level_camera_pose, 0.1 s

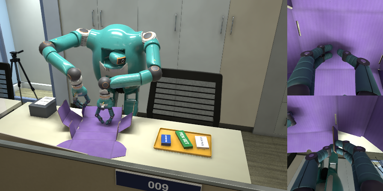R -351 676 1361, 7 95 31, -100 4 8, 0, tips 0 -7 145, 12 7 145, -12 9 146. L -214 744 1285, -3 100 -8, -100 -3 6, 10, tips 0 13 143, 12 -14 145, -12 -14 143. Base. Camera 762, 1 41 91, 100 -2 0
R412669590507595531400504508000t500500500i500500500m500500500 L446686571497600492400497506010t500500500i500500500m500500500 B500500500

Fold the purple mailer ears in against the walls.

R412671586508589546401504509000t500517491i500489495m500487494 L446689572497600492400497506018t500504501i500497501m500496503
